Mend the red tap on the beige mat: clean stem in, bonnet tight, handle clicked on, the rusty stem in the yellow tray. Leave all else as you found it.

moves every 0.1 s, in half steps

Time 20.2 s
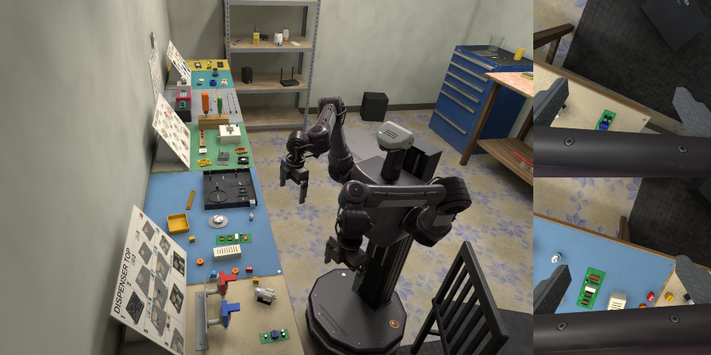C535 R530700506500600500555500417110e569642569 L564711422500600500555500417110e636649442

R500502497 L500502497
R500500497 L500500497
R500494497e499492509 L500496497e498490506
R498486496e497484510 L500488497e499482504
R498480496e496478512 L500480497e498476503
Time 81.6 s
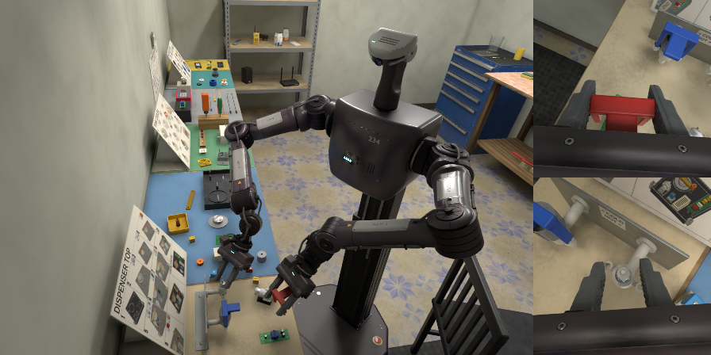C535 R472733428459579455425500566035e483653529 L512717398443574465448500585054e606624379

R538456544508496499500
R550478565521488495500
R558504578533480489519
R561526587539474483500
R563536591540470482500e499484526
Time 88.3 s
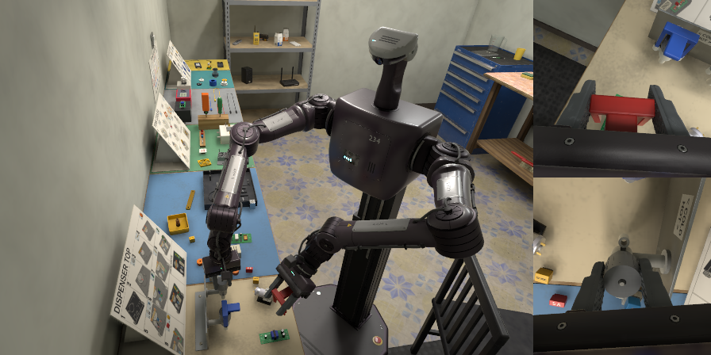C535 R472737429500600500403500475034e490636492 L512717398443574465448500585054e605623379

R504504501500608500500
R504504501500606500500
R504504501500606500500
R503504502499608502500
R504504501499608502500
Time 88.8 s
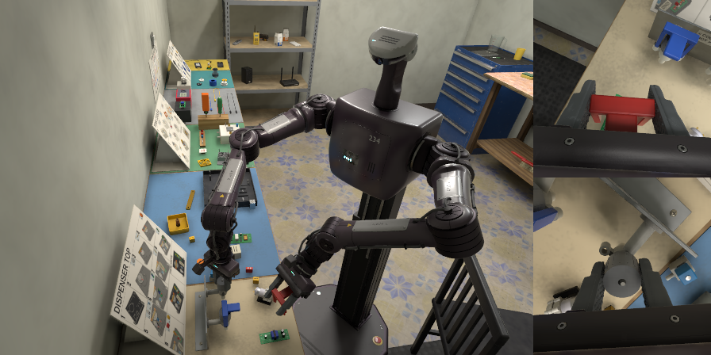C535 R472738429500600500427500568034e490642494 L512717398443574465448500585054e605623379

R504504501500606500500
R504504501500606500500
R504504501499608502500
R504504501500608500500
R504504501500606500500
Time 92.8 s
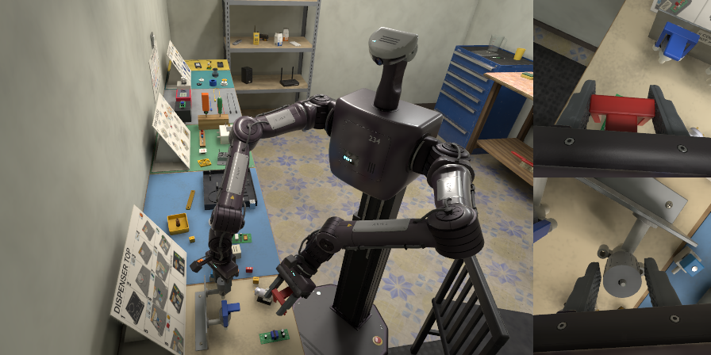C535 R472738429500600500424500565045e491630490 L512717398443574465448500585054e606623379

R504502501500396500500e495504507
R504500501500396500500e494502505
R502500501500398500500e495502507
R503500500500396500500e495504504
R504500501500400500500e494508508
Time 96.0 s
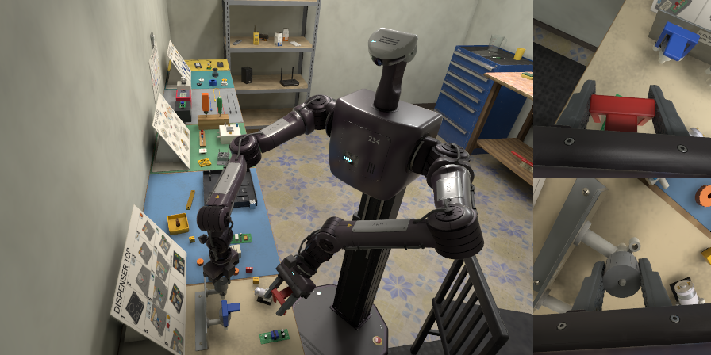C535 R472738429500600500571500571033e491649495 L512717398443574465448500585054e606624379

R504500501500602503500e498504506
R504500501500602503500
R503500502500602503500e497500505
R503500502500604503500
R503500502500604503500e497498505
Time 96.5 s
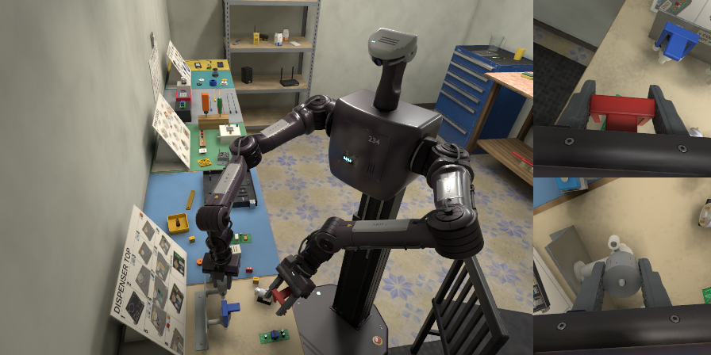C535 R472738429500600500598500480033e491650496 L512717398443574465448500585054e606624379

R503500502500602503500
R504500501502600501500e499498502
R504500501502590501500
R504500501502572501512e499500504
R504500501502542501500
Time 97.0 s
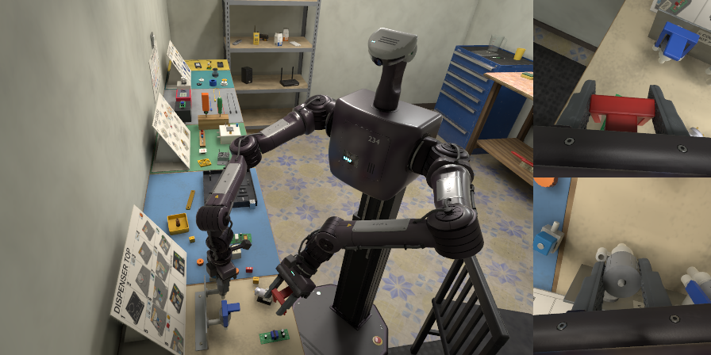C535 R472738429500600500554500416033e491650496 L512717398443574465448500585054e606624379

R504500501502514501500
hold
hold
hold
R503500502500494500500
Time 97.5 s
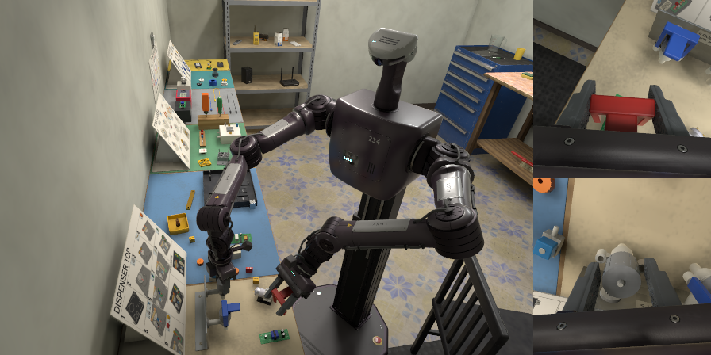C535 R472738429500600500552500415045e491650496 L512717398443574465448500585054e606624379

R503500502500468500500
R503500500500436500500
R504500501500414500500
R504500501500402500500
R503500500500396500500
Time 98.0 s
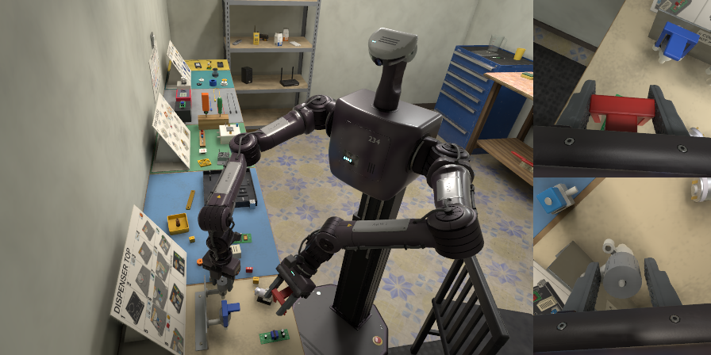C535 R472738429500600500595500470045e490647495 L512717398443574465448500585054e606624379

R504500501500396500500
R504500501500396500500e493476503
R503500500500396500500
R503500500502396501500
R504500501502398501500
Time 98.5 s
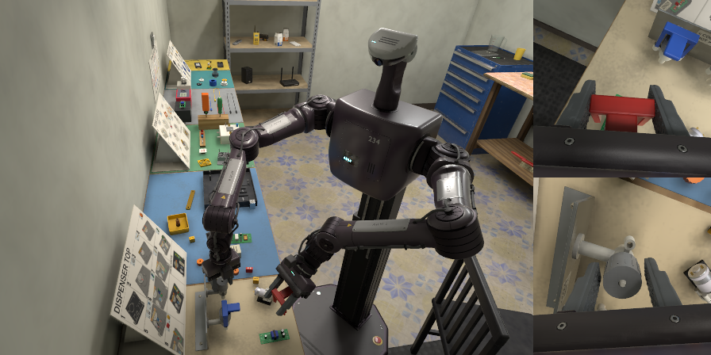C535 R472738429500600501577500564045e490641494 L512717398443574465448500585054e606624379

R504500501500398500500
R503500500500396500500
R504500501500396500500
R504500501500396500500
R503500500500396500500e500476497
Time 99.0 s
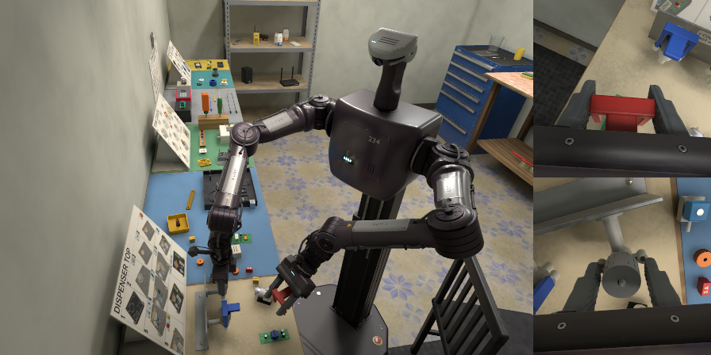C535 R472738429500600500489500599045e490636492 L512717398443574465448500585054e606624379

R503500500500396500500
R503500500500396500500
R504500501500398500500
R504500501500398500500e499488502
R503500500500396500500e498500506
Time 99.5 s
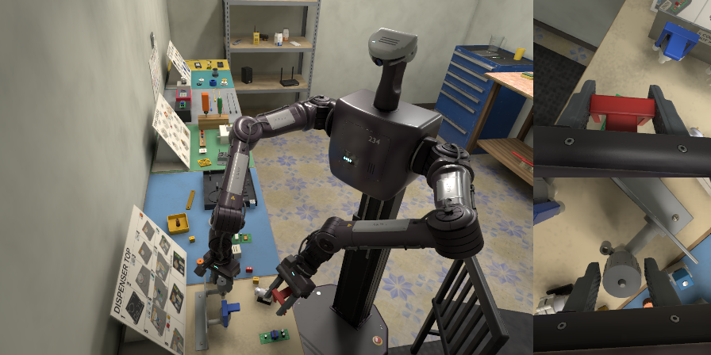C535 R472738429500600500411500545045e491629490 L512717398443574465448500585054e606624379

R504500501500396500500e493510507
R503500500500396500500e495508507
R504502501502396501500e496508502
R504500501502398501500
R504500501500412500500e494504505
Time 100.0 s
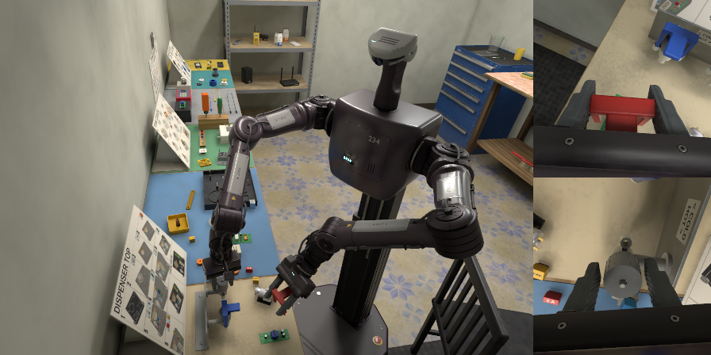C535 R472738429499600500413500451045e491629489 L512717398443574465448500585054e606624379

R503500500500430500460
R502502501500458500460
R504500501500484500460
R504500501500496500500
hold
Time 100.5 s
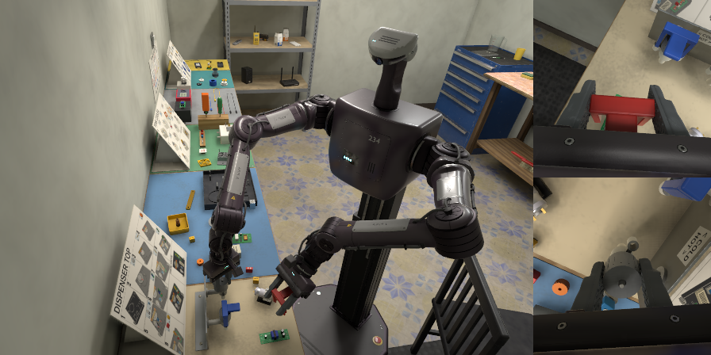C535 R472738429499600500429500430034e491629489 L512717398443574465448500585054e606623379

R504500501501500498465
hold
hold
hold
R504500501500534500500
R504500501500568500500
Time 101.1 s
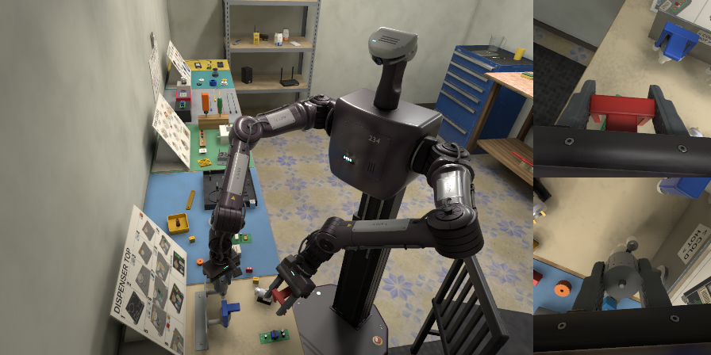C535 R472738429500600500422500437033e491629490 L512717398443574465448500585054e606623379

R504500501500588500500
R504500501500598500500
R504500501500602500500
R504500501500604500500
R504500501500604500500
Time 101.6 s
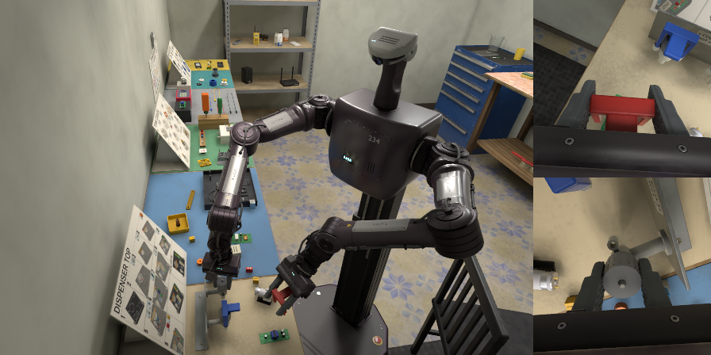C535 R472738429500600500403500525033e490636492 L512717398443574465448500585054e606623379

R504500501500604500500
R504500501499604502500
R504500501499602502500
R504500501499602502500
R504500501499604502500
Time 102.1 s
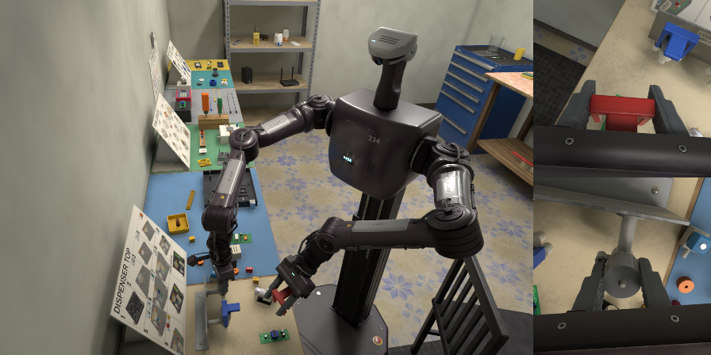C535 R472738429500600500467500594033e490643494 L512717398443574465448500585054e606623379

R504500501499604502500
R504500501499604502500
R504500501499604502500
R504500501499604502500
R504500501499604502500
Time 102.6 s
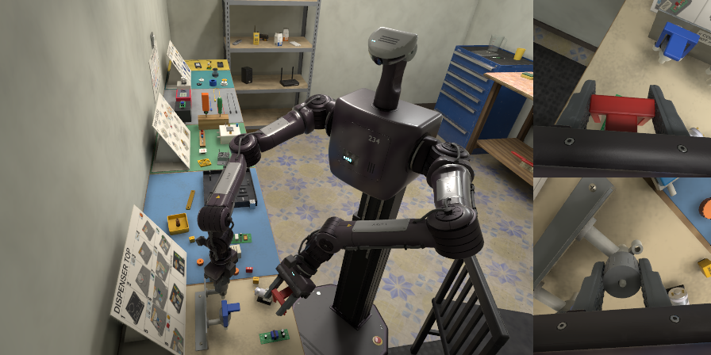C535 R472739429500600500562500579033e491648496 L512717398443574465448500585054e606623379

R504500501500602500500
R504500501502604501500e499504504
R504500501500604503500
R504500501500604503500e497498505
R504500501500604500500
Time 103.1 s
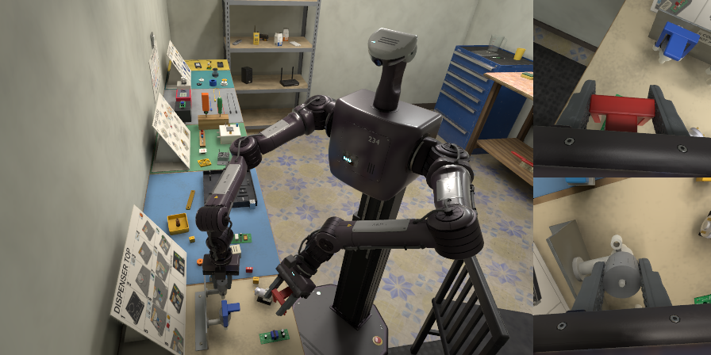C535 R472739429500600500600500492033e491650496 L512717398443574465448500585054e606624379

R504500501502604501500e500500503
R504500501502602501500
R504500501500590503500e498504506
R504500501502574501512e498496503
R504500501502542501500
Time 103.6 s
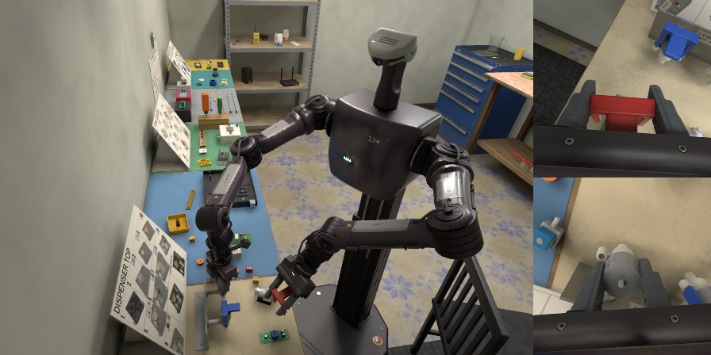C535 R472739429500600500558500418033e491650496 L512717398443574465448500585054e606624379

R504500501500514503500
hold
hold
hold
R502500501500494500500
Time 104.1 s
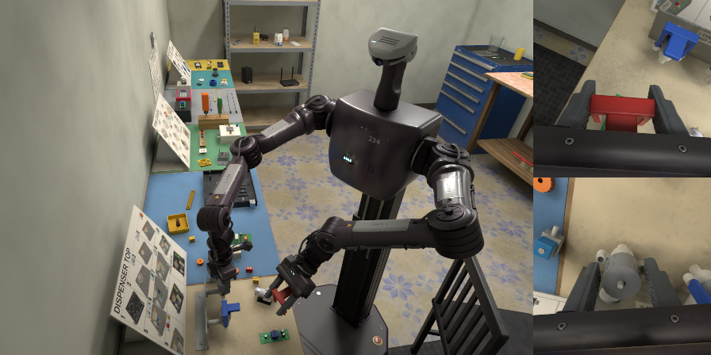C535 R473739429499600500552500415045e491650496 L512717398443574465448500585054e606624379

R502500501500468500500
R503500500500436500500
R504500501500412500500
R504500501502402501500e494482498
R504500501502398501500
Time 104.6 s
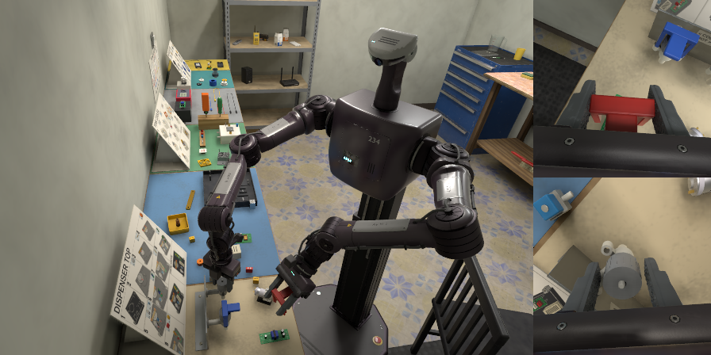C535 R472739429499600500592501462045e490647495 L512717398443574465448500585054e606624379

R503500500500396500500
R503500502501396498500
R504500501501396498500e497480498
R503500500500394500500
R503500500500396500500
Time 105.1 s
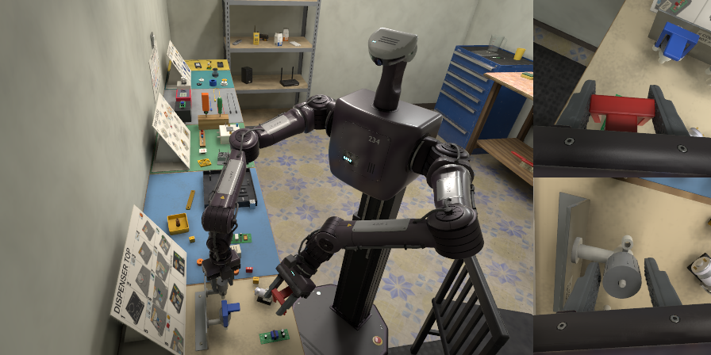C535 R472739429500600500582500557045e490642494 L512717398443574465448500585054e606624379

R504500501500396500500
R504500501500396500500
R503500500500396500500e498478499
R504500501500396500500
R504500501500396500500
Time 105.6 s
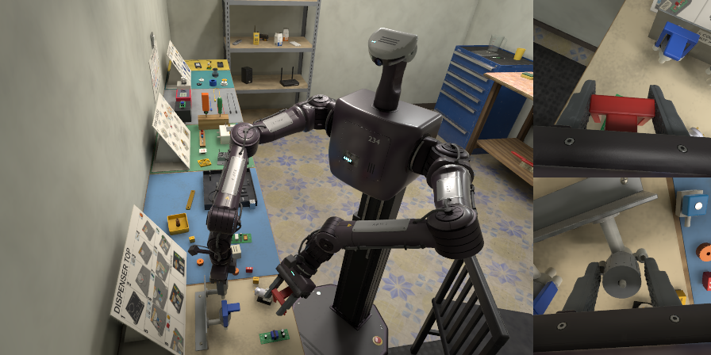C535 R472739429500600500497500600045e490636492 L512717398443574465448500585054e606624379

R504500501500396500500
R503500500500396500500e502476494
R503500500500398500500
R503500500500396500500e499494502
R503500500500396500500e497504508
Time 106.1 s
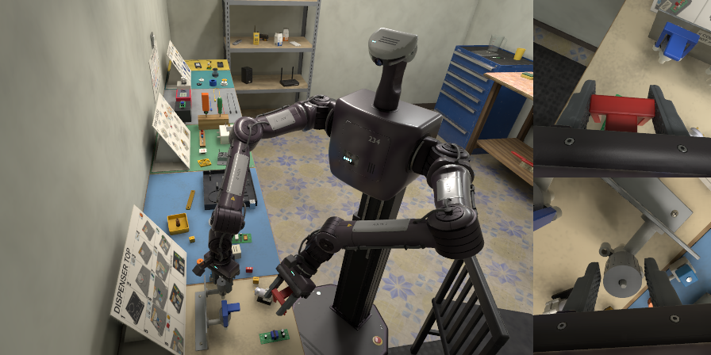C535 R472738429500600500414500552045e491630489 L512717398443574465448500585054e606624379

R503502502500396500500e494506508
R504500501500396500500e494506505
R504500501500396500500e494506505
R504500501500400500500e495502507
R504500501500412500500e495502507
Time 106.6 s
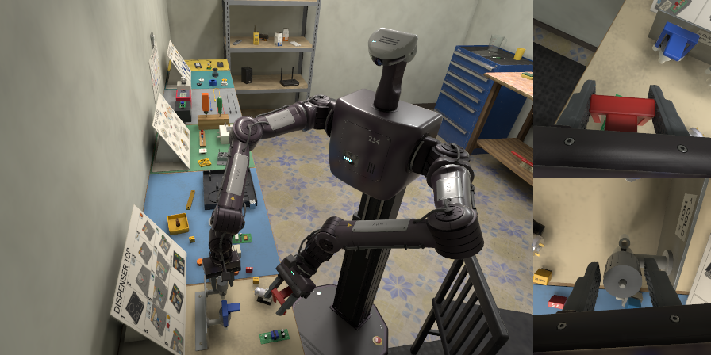C535 R472739429500600500410500457045e491630490 L512717398443574465448500585054e606624379

R503500500500430500460e495506504
R503500500500458500460
R504502501500482500460
R504502501500496500460
R504500501500500500466
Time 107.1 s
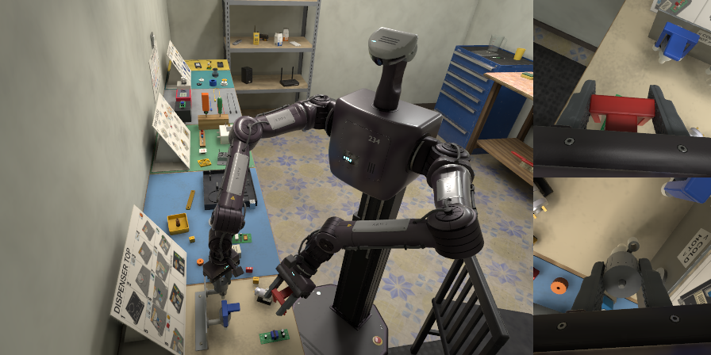C535 R472739429500600500430500428034e491629489 L512717398443574465448500585054e606624379

hold
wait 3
R504500501500532500500
R504500501500568500500
R504500501500588500500
R504500501500596500500
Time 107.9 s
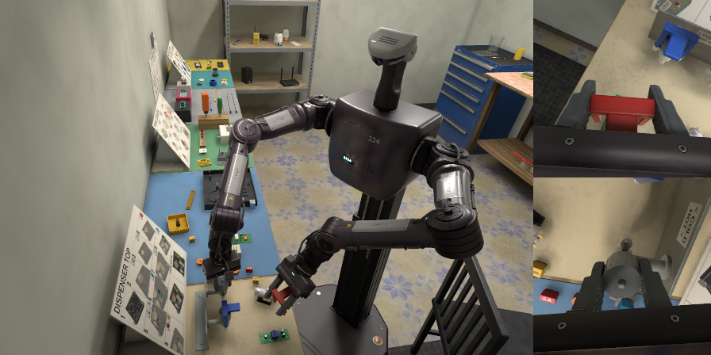C535 R472739429500600500407500464034e490632491 L512717398443574465448500585054e606624379

R504500501500600500500
R504500501500602500500
R504500501500602500500
R504500501500602500500
R504500501500604500500
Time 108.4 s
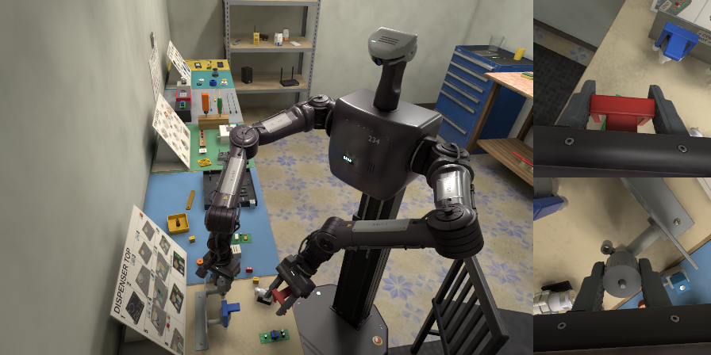C535 R472739429500600500417500556034e490639493 L512717398443574465448500585054e606624379

R504500501499604502500
R504500501499602502500
R504500501499602502500
R504500501499602502500
R504500501500602500500
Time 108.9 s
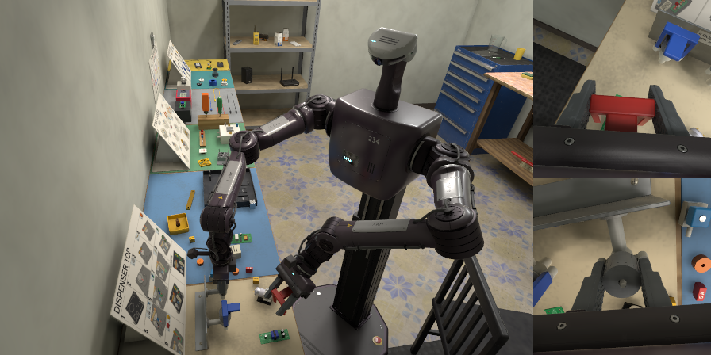C535 R472739429500600500501500600034e490645495 L512717398443574465448500585054e606624379

R504500501500602500500
R504500501499602502500
R504500501499602502500
R504500501499602502500
R504500501499602502500
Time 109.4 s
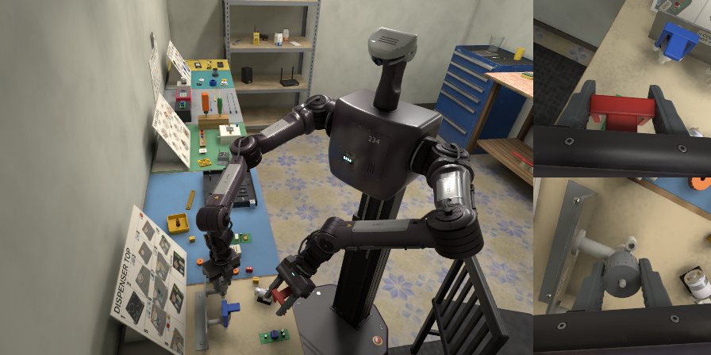C535 R472739429500600500583500556034e491650496 L512717398443574465448500585054e606624379

R504500501499602502500e495500504
R504500501499590502500
R504500501500574503500
R504500501502544501500
R504502501500518500500
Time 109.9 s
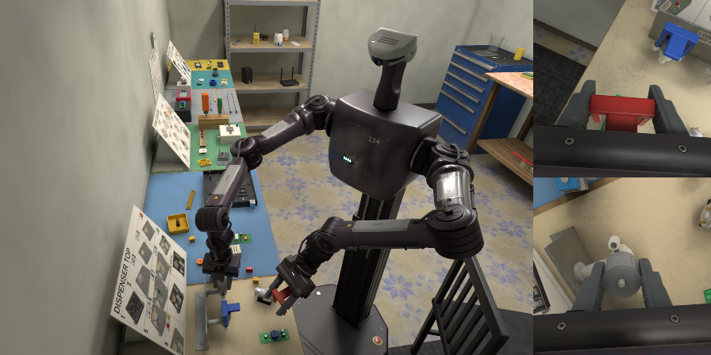C535 R472739429500600501599500488034e492651496 L512717398443574465448500585054e606624379

hold
hold
R504502501500504500521
hold
hold
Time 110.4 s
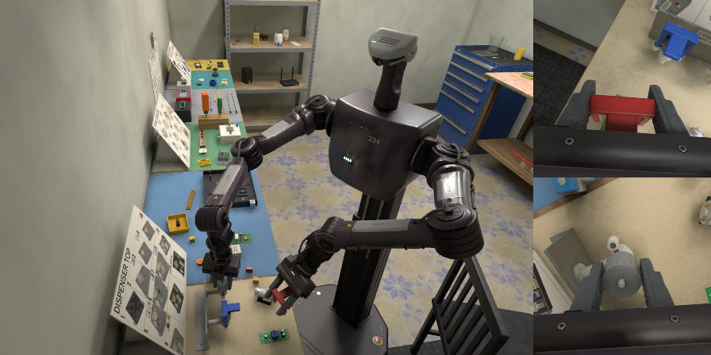C535 R472739429500600500599500486043e492651496 L512717398443574465448500585054e606624379

hold
hold
hold
R503488500
R503468500e487476511
R504450501e480458511
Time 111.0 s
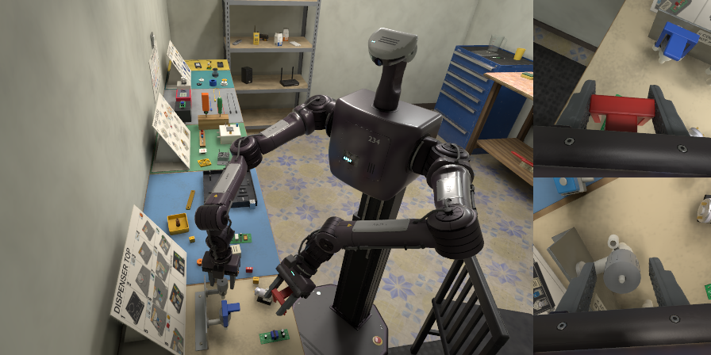C535 R472736429500600500599500485055e491649496 L512717398443574465448500585054e606624379

R504440501e480452511
R501440508498488503500e474446530 L491500513499504502500
R500446524496466509500e466448555 L469496540499512504500
R496460544494444515500e464464575 L447494565498522506500
R493480554493426520500 L431496584497528508500
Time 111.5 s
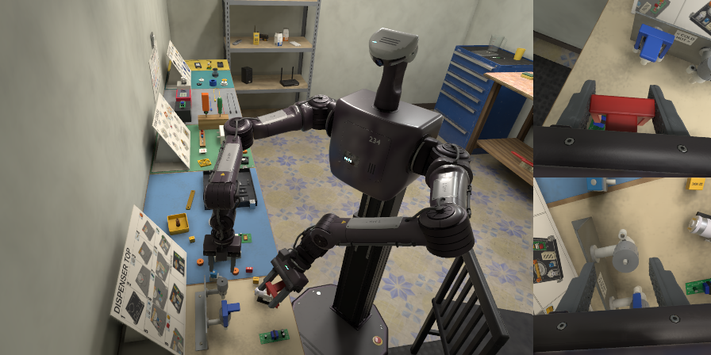C535 R472721434493600496599507510055e483636506 L505716405438573470456499590054e600624381

R493492559495418524500 L424502593497530510500
R494494560498416528500 L425508596496530512500e416516556
R496492558501416530500 L434512583496528512500
R497494557506418533500 L450510563496522509500
R497496557509418536500e502484597 L473508538498514506500
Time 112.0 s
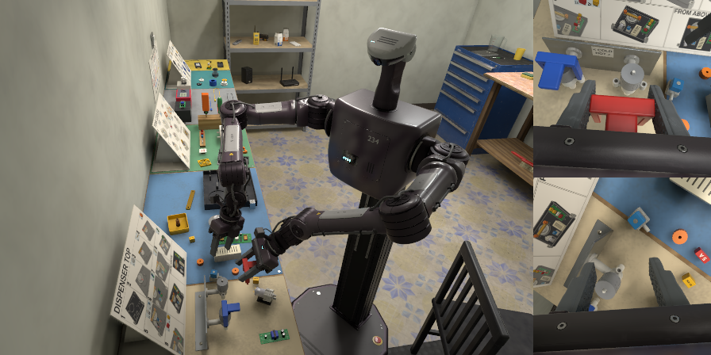C535 R468719451475595482558529576055e479632530 L484718429426566485480500598054e584627391

R497496557512420535500e507484601 L492504514
R496496558515422538500e515490604
R494496557517422542500
R494496557519426543500
R495498555522432542500
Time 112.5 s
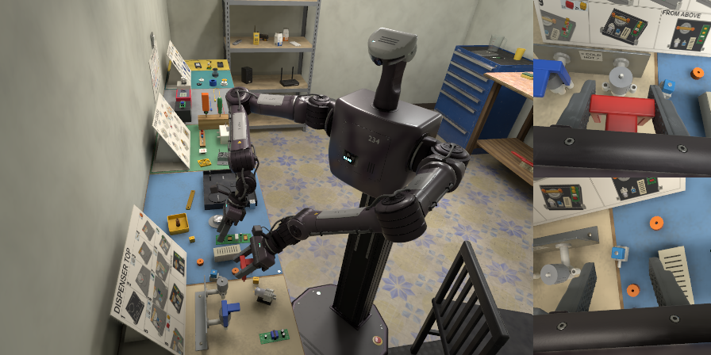C535 R466718467458586470479523595055e483629554 L483718431425565487483500598054e583628392

R497498549521438539500
R499498539518452533500
R500498527514468525500
R500500510508484513500
R503500500
